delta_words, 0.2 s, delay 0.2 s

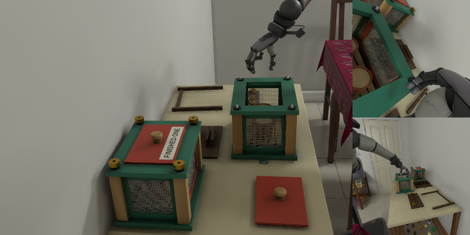R 241 471 1274, 0 100 -1, -99 0 -17, 49, tips 12 9 104, 20 71 105, 5 71 105, -8 34 55. Base. Camera 661, -4 44 90, 100 9 0

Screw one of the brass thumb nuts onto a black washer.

R left 13 down 36 away 101 tipaway 1 close 10t500505500i500496500m500495500r500500500 B500500500
